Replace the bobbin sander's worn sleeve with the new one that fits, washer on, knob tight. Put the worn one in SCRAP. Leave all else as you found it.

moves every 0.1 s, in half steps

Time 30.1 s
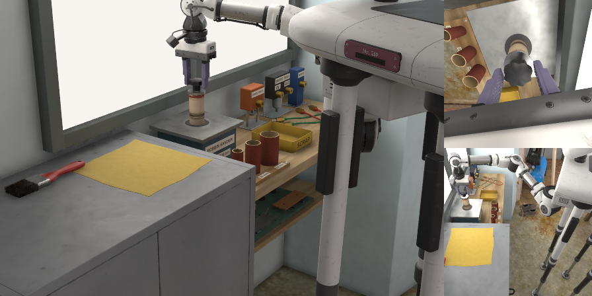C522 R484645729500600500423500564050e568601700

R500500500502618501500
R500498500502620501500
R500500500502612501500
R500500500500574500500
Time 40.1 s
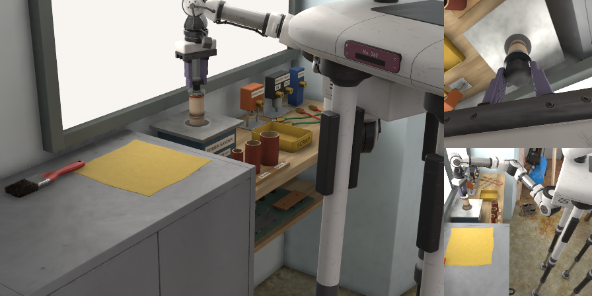C522 R484645729499600500425499433039e569609704

R500498500500382496500
R500498500499382497500
R500498500501380498500
R500498500501380498500e499494497
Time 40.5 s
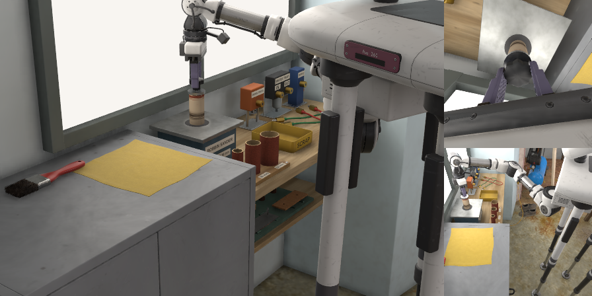C522 R484645729499600500498500400039e568612704

R500498500501380498500
R500498500501382498500
R500498500501380498500
R500498500500380500500e503496499
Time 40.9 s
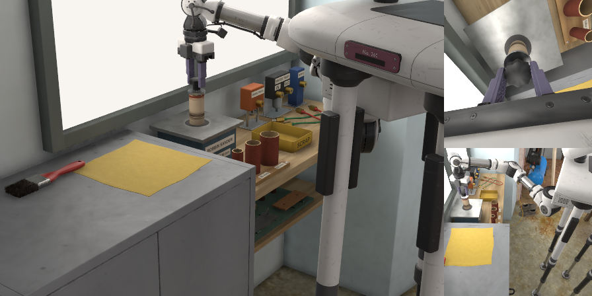C522 R484645729500600500565500424039e567612704

R500498500498380499500e500484496
R500498500498382499500
R500498500498382499500
R500498500499380497500
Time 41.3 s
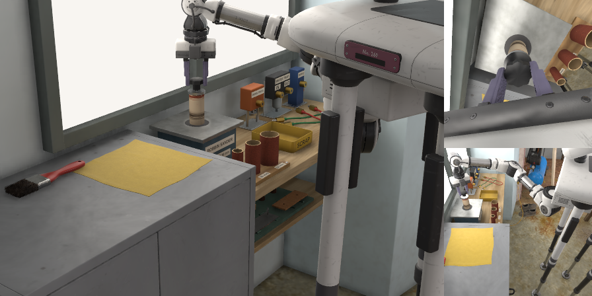C522 R484645729499600500600501507039e568611704

R500498500499380497500e497490497
R500498500499380497500
R500498500499382497500
R500498500499388497511
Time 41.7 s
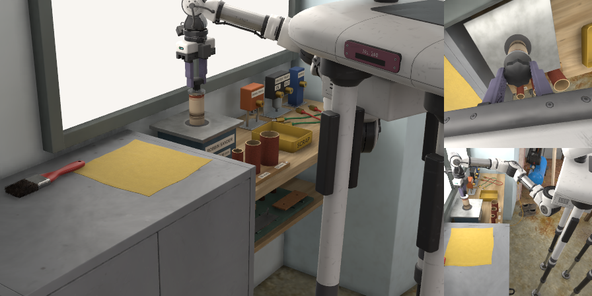C522 R484645729499600500563501578039e568612704

R500498500499426497500
hold
hold
hold
hold
